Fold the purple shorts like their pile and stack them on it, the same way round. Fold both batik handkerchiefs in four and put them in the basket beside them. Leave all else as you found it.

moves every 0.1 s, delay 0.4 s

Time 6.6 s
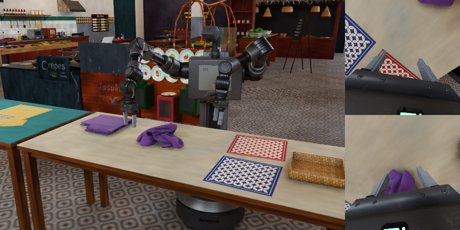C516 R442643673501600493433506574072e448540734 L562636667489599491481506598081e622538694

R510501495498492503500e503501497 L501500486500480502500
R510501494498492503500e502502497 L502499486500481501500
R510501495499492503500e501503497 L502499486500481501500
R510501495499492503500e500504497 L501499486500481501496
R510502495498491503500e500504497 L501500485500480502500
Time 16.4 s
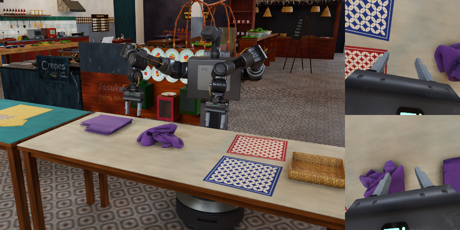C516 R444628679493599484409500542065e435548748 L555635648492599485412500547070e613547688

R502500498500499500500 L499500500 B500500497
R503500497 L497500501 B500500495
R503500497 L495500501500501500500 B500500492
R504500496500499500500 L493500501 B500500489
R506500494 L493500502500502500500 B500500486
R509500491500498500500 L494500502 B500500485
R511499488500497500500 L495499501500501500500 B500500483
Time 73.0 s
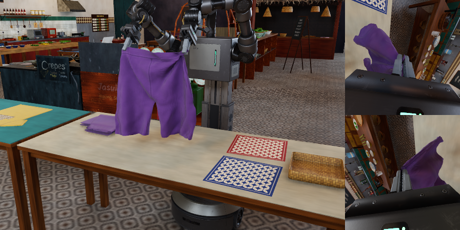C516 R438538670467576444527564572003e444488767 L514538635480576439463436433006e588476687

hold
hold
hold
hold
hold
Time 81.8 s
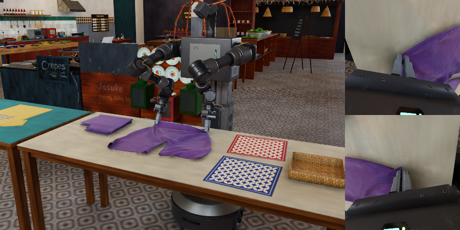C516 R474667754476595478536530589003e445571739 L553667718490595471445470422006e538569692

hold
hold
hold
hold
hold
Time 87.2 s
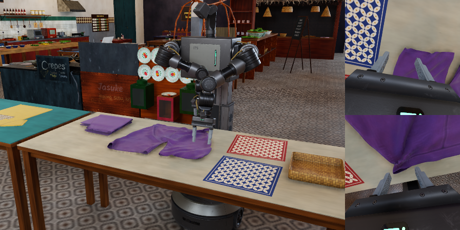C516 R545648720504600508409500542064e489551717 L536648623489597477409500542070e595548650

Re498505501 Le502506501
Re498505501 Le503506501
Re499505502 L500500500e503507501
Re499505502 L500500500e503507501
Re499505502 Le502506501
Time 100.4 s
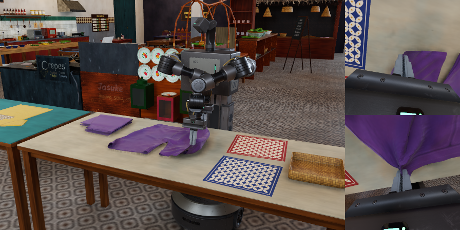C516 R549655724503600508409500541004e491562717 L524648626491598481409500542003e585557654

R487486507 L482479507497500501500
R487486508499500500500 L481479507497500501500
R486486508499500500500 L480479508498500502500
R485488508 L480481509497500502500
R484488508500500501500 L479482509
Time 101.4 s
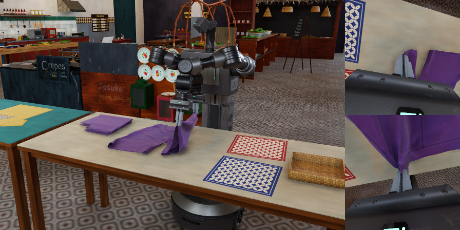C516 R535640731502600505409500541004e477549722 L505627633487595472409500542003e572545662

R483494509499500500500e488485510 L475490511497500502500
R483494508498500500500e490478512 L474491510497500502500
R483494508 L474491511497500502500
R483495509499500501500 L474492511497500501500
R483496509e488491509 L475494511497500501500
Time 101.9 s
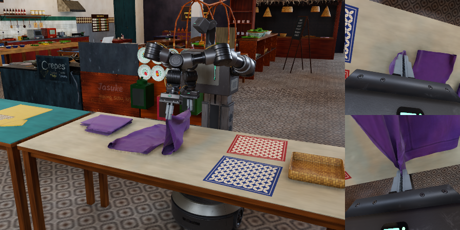C516 R526637736501600503409500541004e470543726 L492620638485593467409500542003e561543670

R486498508e500474512 L479496508497500501500
R490499505e511461514 L486498506
R496499502499500501500e512469509 L494498503499500501500
Re505488503
R500500500500500500500 L500500500
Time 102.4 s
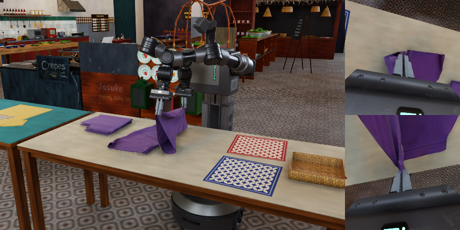C516 R517634740500600501409500541004e465534731 L479617643483591462409501542003e550543679

R499500500
hold
hold
hold
L501499500
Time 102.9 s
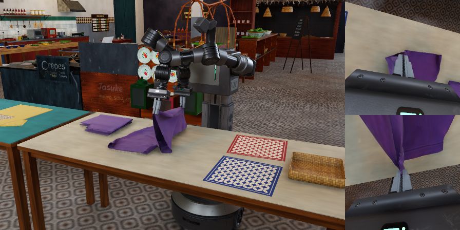C516 R516634740500600500409500541004e468526734 L477617644482591461409500542003e549543680

L500499500
hold
hold
hold
hold
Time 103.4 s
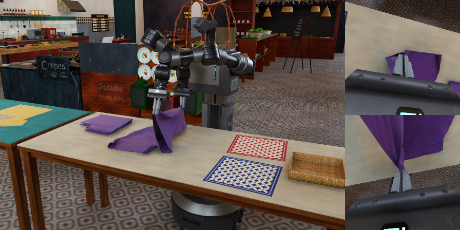C516 R516634740500600500409500541004e468527734 L477617644482591461409500542003e549543680

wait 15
L501500499 B500500499
R501500500 L502500499500499500500 B500500498
R501500499 L503500499 B500500496
R501500499 L503499498 B500500493
R501499499500499500500 L504499497 B500500491
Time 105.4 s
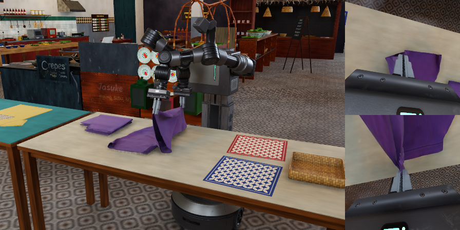C516 R516634740500600500409500541004e468527734 L477617644482591461409500542003e549543680

R502499499 L505499497500499500500 B500500490
R503500498500498500500 L508500495500498500500 B500500489
R504500497500498500500 L510500494500498500500 B500500487
R505500496500498500500 L512500493500498500500 B500500486
R505500495500498500500 L513499492500497500500 B501500484
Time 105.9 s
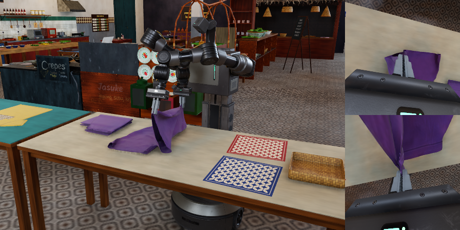C516 R515634741500600500409500542004e467527736 L475617645482591462410500543003e547543679

R505500495500497500500 L515499491500497500500 B501500483
R505499495500497500500 L516500489500497500500 B500500481
R506499494500496500500 L517500489500496500500 B500500480
R507499494500496500500 L519499489500496500500e513494490 B500500480
R508500493500496500500 L520499487499496500500 B500500479
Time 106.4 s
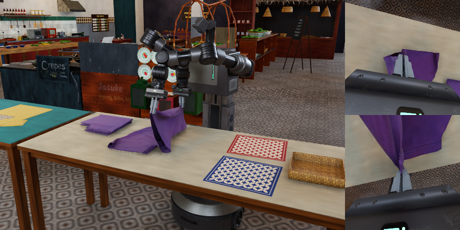C516 R515634741499600500410499544004e466527740 L473617646481591462410500544003e546542676

R508500492500496500500 L522500485500496500500 B500500478
R508500492500496500500 L523500485500496500500 B500500477
R508500492500496499500 L523500485500495500500 B500500476
R508500492500495499500 L523500486500495500500 B500500476
R508499492500495500500 L524499485500495500500 B500500476
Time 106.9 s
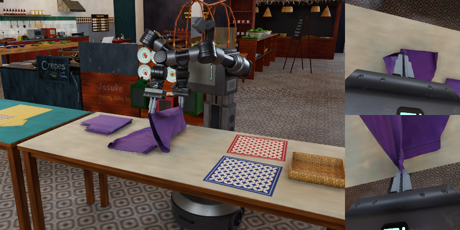C516 R514634742499600500410499544004e466528747 L472617647481590462411500545003e544540671

R508499491500495500500e511497495 L525499484500495499500 B500500476
R509499491500495500500 L526500483500495500500 B500500476
R509500491500495500500 L525500483500495500500 B500500476
R509500491500495500500 L525500483500495500500 B500500476
R509500491500496500500 L525499484500495500500 B500500476
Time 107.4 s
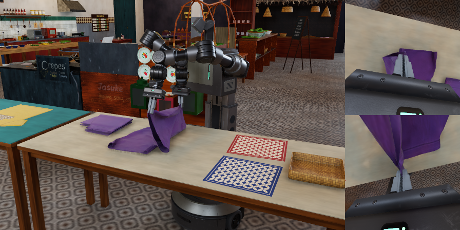C516 R514634743500600500410500545004e465528754 L471617648481591462411500546003e542539666

R508500491500496500500 L525500484500495500500 B500500476
R509500492500495500500 L525500484500495500500 B500500477
R509499491500495500500 L525500484500495499500 B500500478
R508499491500495500500 L524500484500495499500 B500500479
R508500492499496500500 L523499485500495500500 B500500481
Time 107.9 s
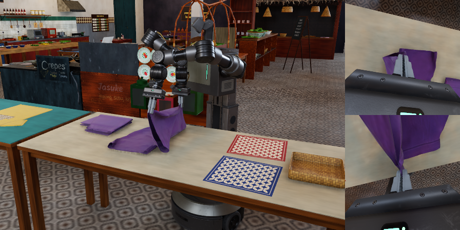C516 R514634743500600501411500545004e467528760 L471617648480591462411500546003e540538660

R508500493499496500500 L522499486500496500500e518496489 B500500482
R508500493500496500500 L521499486499496500500e517496490 B500500483
R507500493500496500500 L520500487499496500500e515498491 B500500483
R506500494500496500500 L518500489500496500500 B500500485
R505499494500497500500 L516500489500497500500 B500500487
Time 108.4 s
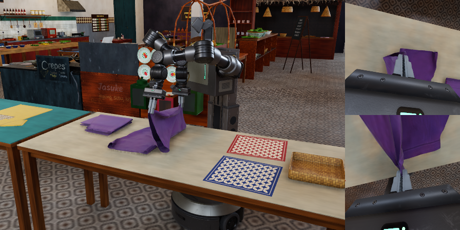C516 R514634742500600500410500545004e469529764 L472617648481591462411500545003e540538655

R506499494500497500500 L516499489500497500500 B500500488
R506500495500497500500 L515500491500497500500 B500500490
R505500496500497500500 L513499492500497500500 B500500491
R504500496500498500500 L511500493 B500500493
R503499497 L509500494500498500500 B501500495
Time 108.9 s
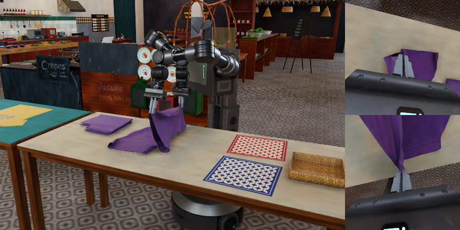C516 R514634742500600500410500544004e471529767 L473617647481590462410500545003e540537652

R502499498500499500500 L508500495 B501500497
R502500498500499500500 L506500496
R502500499500499500500 L505500497500499499500
R502500499500499500500 L504499498
L503499499
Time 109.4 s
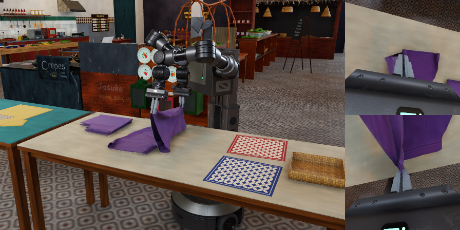C516 R515634741500600500410500543004e472529768 L475617645481591462410500543003e541537650

hold
hold
hold
hold
hold
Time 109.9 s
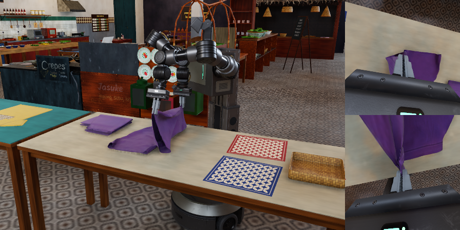C516 R516634740500600500409500541004e473530768 L477617644482591462409500542003e542537649

R496501502500500499500 L494500503e495495505
R491502504499500498500 L487500505500500501500e489491511
R486504507498500496500 L479501508e483489516
R483505509497500495500 L474502510499500502500e480491518
R481506509497500495500 L472503511e478497517
R482506509498500494500 L472505510499501502500e478504515
R483507508498500494500 L473506510e479507514
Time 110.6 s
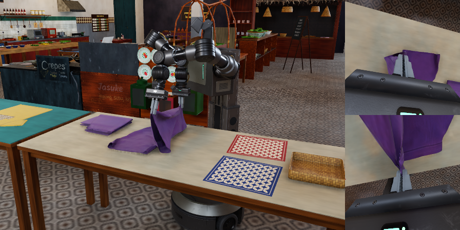C516 R513635741502600499409503541004e468531771 L472617646482591462409500542003e538535653

R483508508498500495500 L474507509500500502500e480507514
R483508508497500495500 L474507510500500502500
R483509509497500494500 L474508510499500503500
R483509508497500494500 L474509510498501503500
R483510508498500494500 L474511509e482517512
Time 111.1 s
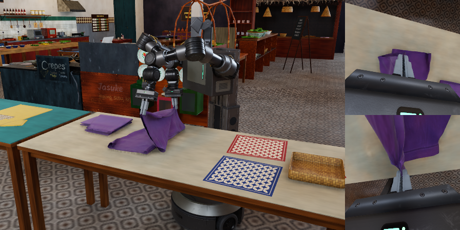C516 R503639746512599494410513541004e453536781 L458620651479590461410498543003e526536661

R485511506498500494500 L475513508498501502500e482517513
R486512506498500495500 L477515508498501503500
R487512506498500495500 L478516508498501503500
R488512506497500495500 L479516508498501502500
R488513506497500495500 L479518508498501502500
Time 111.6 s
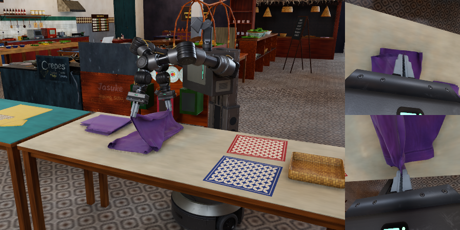C516 R494644749522597490412525540004e441544794 L445625656476588460410495544003e516543668

R488513505498500495500 L480520507498501503500
R488513505498500495500 L481520506498501503500
R489513505498500495500 L482521505498501503500
R489513505498500495500 L482521506499502502500
R489513505498500495500 L483522506499502502500
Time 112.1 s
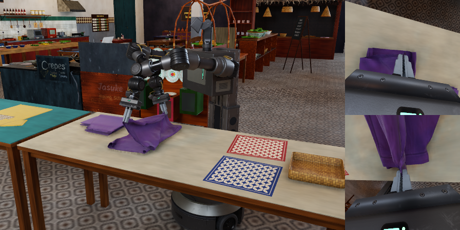C516 R488650752531594486414534539004e433553804 L433635660472586458411493546003e507551676

R490513504498500495500 L484523506e491527512
R490513504498500495500 L485525505
R491513504498499495500 L486525504500501502500
R491512503498500495500 L487525504
R492512504498500495500 L488526503500501501500
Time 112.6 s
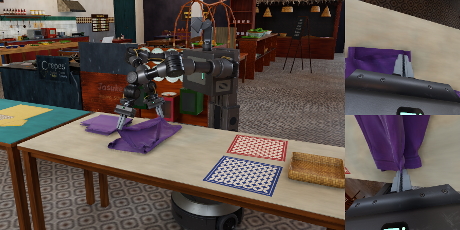C516 R482657754539590482418543538004e429562814 L425646663468585457413492548003e501563683

R492511504498500496500 L489525503500501501500
R494509503498500497500 L491520502
R496506502499500497500 L494514501500501501500
L497507501
R500501500
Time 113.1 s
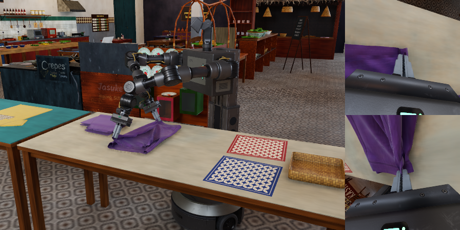C516 R477664756546586479422551536004e427569821 L418660665467585458414490549003e497577692

Re500497497
hold
R501499500
hold
R501499500500500500522
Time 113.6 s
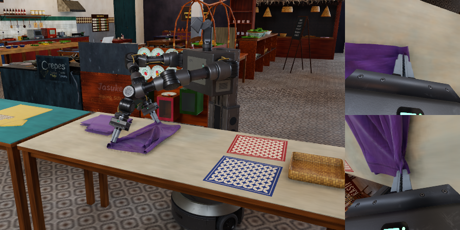C516 R475666756548585478423553535004e427571822 L416664666466584459414490550003e497581695

hold
hold
hold
R500500500
hold
hold
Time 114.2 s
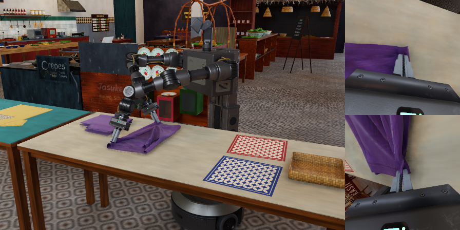C516 R476665756548585478423553535020e427571822 L416664665466584458414490550003e497581694

R500500500
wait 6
R497497502 L498500500500501501500
R494495504500500500504 L495500499499502502500
R490492505 L493500499499503504500
R489489506500499501505 L492499499499503505500
R488487505502499504500 L492499498500503505500
R489486503503500507500 L492499498500503503500
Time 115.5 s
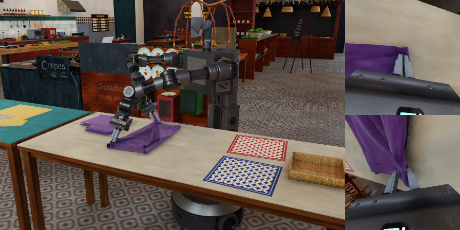C516 R475664757548585478423553535026e427570823 L416664665464584459415489551003e497581694

R489485502504500508500 L493500498500503503500
R489485500504500509503 L494499499500502503500
R490484499505500509500 L495499499500502503500
R490484497505500509500 L495499498499502502500
R491484496504500508500 L496500498499502502500
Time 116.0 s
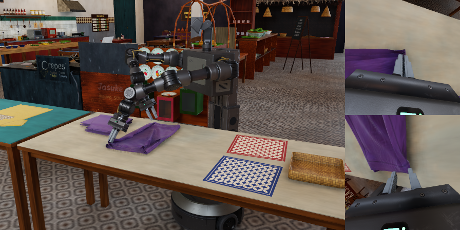C516 R469658759541589481419546537031e427562824 L412663665457581460418484556003e498581692

R493485495503500508500 L497500499500502502500
R495487496503500506500 L498500499
R497491497502500504500 L498499499500501502500
R498495498501500502500
hold
